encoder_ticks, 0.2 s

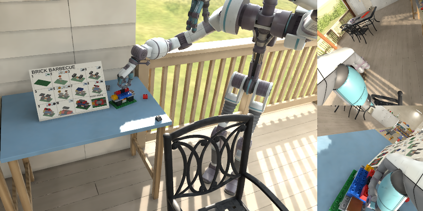R joints -16 45 30 106 44 -56 11, 459 -674 870, 5 -1 -100, 95 -31 5, 0, tips 24 52 132, 28 66 133, 8 55 81. L joints 126 15 -82 87 -102 94 -109, 682 -125 1477, 0 -1 -100, -100 0 0, 119, tips 21 14 152, 30 -130 154, 6 -130 154. Torso joints 553. Base. Camera 1707 310 1803, -72 -41 -56, -53 84 7
1862,2564,2390,3249,2553,1409,2178,0,24,52,132,28,66,133,8,55,81,3476,2217,1118,3038,891,3121,808,119,21,14,152,30,-130,154,6,-130,154,553,0,0,2048

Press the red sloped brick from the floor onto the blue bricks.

1855,2570,2404,3265,2557,1391,2184,0,26,65,125,30,55,128,8,55,79,3480,2218,1120,3040,891,3123,809,119,21,13,152,30,-130,154,6,-130,154,553,0,0,2048
